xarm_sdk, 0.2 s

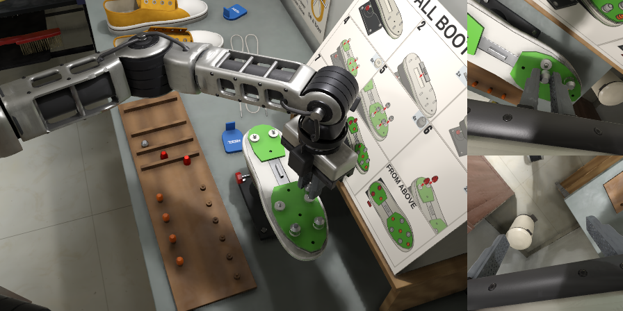R 321 -98 355, 0 0 -100, 0 100 0, 110. L 561 290 202, 0 0 -100, 68 -73 0, 16. Base. Camera 474 -176 873, -5 61 -79, 100 9 0
right.set_servo_cartesian([321.3, -97.7, 355.1, 179.9, 0.0, 179.9])
right.set_gripper_position(850)
left.set_servo_cartesian([560.5, 290.3, 202.5, 179.9, 0.1, 42.8])
left.set_gripper_position(121)
base.move(0.0, 0.0, 0.0)

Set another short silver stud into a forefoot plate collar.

right.set_servo_cartesian([321.2, -97.8, 355.2, 179.9, 0.0, 179.9])
left.set_servo_cartesian([561.4, 290.6, 201.3, 179.8, -0.1, 42.7])
left.set_gripper_position(0)
base.move(-0.1, 0.0, 0.0)
